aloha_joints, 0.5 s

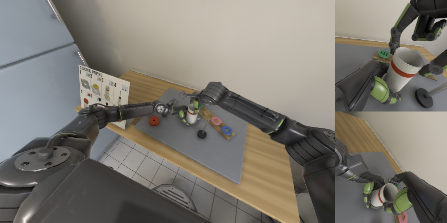R joints 76 14 -81 93 45 -74 58, 525 59 143, 1 1 -100, 93 38 1, 52, tips 15 15 124, 24 82 126, 7 82 125, -10 43 56, -22 42 51. L joints 49 42 -72 88 84 -22 40, 528 63 37, -13 -77 -62, -99 11 6, 67, tips 16 -6 125, 24 -85 125, 7 -91 125, -10 -42 56, -22 -42 51. Torso joints 465. Base. Camera 95 32 591, 60 25 -76, 39 -92 0
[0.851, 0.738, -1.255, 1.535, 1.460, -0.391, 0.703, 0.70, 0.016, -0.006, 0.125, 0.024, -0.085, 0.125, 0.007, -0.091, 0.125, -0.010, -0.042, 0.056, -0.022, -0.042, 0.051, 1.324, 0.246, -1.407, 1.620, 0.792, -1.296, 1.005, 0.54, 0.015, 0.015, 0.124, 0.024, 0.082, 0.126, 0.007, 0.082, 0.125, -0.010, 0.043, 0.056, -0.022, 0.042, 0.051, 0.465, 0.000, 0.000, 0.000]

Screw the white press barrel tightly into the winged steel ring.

[0.853, 0.735, -1.256, 1.529, 1.464, -0.396, 0.702, 0.55, 0.018, -0.041, 0.120, 0.023, -0.067, 0.123, 0.006, -0.072, 0.122, -0.010, -0.043, 0.056, -0.022, -0.042, 0.051, 1.357, -0.062, -1.453, 1.336, 0.698, -1.854, 1.833, 0.38, 0.016, 0.034, 0.121, 0.022, 0.070, 0.125, 0.007, 0.072, 0.123, -0.010, 0.043, 0.056, -0.021, 0.041, 0.051, 0.466, 0.000, 0.000, 0.000]
